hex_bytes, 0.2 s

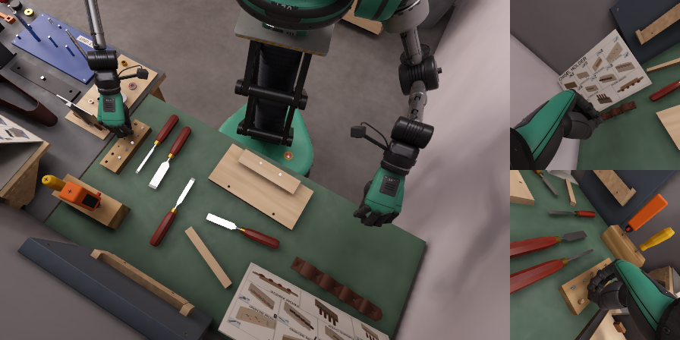R -370 870 437, 0 100 0, -3 0 -100, 0, tips 15 41 125, 24 55 126, 6 54 125, -10 40 64, -22 40 57. L 278 707 139, -8 97 -24, 32 26 91, 0, tips 13 -49 121, 22 -49 125, 3 -49 124, -13 -51 122, -28 -53 110. Base. Camera 1732, 3 94 33, 100 -4 0

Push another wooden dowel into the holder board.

80A7EF7AB800800800FFF800800800800800800800800800800800800800800800800800800800800800FFF800800800800800800800800800800800800800800800800800800
